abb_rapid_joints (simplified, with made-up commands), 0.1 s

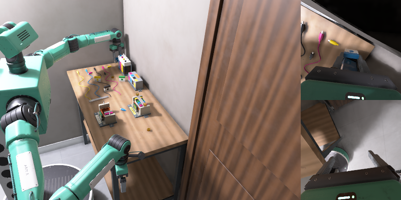R joints 26 72 -28 123 -104 98 -140, 440 -404 32, 0 0 -100, 0 -100 0, 110. L joints 80 63 -75 43 82 -91 96, 606 754 70, 0 1 -100, 89 46 0, 45. Torso joints 547. Base. Camera 353 -1123 961, 23 79 -57, 97 -26 3
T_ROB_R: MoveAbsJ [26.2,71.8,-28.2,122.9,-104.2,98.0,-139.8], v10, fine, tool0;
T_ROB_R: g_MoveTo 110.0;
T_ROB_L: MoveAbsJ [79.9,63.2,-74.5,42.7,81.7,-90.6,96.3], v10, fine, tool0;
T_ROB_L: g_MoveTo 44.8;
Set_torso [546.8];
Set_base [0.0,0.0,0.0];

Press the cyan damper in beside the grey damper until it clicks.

T_ROB_R: MoveAbsJ [26.0,71.8,-28.3,122.9,-104.4,97.8,-139.8], v10, fine, tool0;
T_ROB_L: MoveAbsJ [86.8,63.6,-76.2,43.8,80.6,-96.2,97.1], v400, fine, tool0;
T_ROB_L: g_MoveTo 35.0;
Set_torso [548.5];
Set_base [0.0,-0.2,0.0];
